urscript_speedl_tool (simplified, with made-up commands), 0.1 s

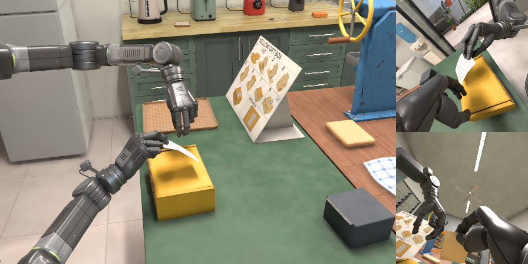R -109 506 847, 76 22 61, 23 -97 6, 0, tips 15 41 123, 23 49 125, 7 52 125, -11 43 56, -22 42 51. L -73 533 971, 0 100 0, -39 0 92, 30, tips 15 -24 124, 24 -69 125, 6 -69 126, -10 -40 66, -21 -39 60. Base. Camera 688, -1 49 87, 100 3 0

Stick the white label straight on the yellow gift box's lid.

right: speedl(in_tool([-0.002, -0.001, 0.003, 0.00, 0.00, 0.00]), a=5)
right: rq_move(254)
right: set_thumb([0.000, 0.000, 0.000])
right: set_index([0.000, 0.000, 0.000])
right: set_middle([0.000, 0.000, 0.000])
right: set_ring([0.000, 0.000, 0.000])
right: set_little([0.000, 0.000, 0.000])
left: speedl(in_tool([-0.003, -0.001, 0.002, 0.00, 0.00, 0.00]), a=5)
left: rq_move(174)
left: set_thumb([0.000, 0.000, 0.000])
left: set_index([0.000, 0.000, 0.000])
left: set_middle([0.000, 0.000, 0.000])
left: set_ring([0.000, 0.000, 0.000])
left: set_little([0.000, 0.000, 0.000])
set_base([0.000, 0.000, 0.00])
